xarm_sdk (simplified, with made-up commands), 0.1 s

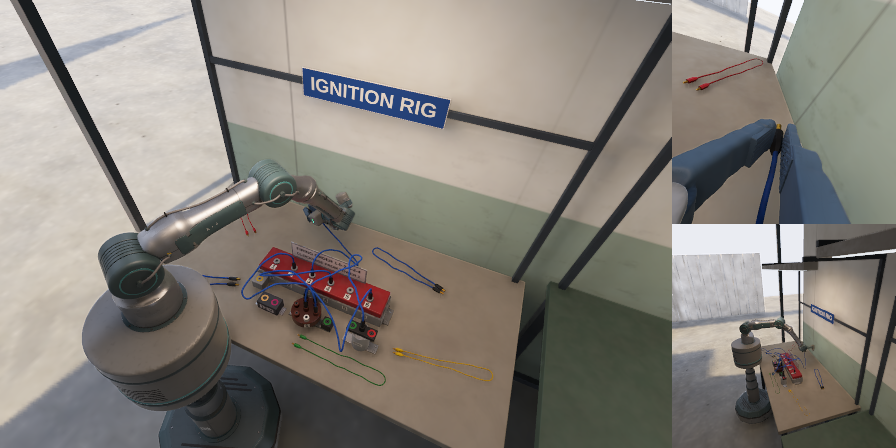R 623 -362 125, 67 56 -48, 69 -71 13, 12. Base. Camera -488 -532 1179, 70 4 -71, 7 -100 2
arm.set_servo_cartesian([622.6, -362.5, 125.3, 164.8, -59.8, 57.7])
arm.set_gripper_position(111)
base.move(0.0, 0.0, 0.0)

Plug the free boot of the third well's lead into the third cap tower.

arm.set_servo_cartesian([623.0, -362.7, 160.0, 164.2, -57.5, 59.3])
arm.set_gripper_position(2)
base.move(0.2, 0.1, 0.0)
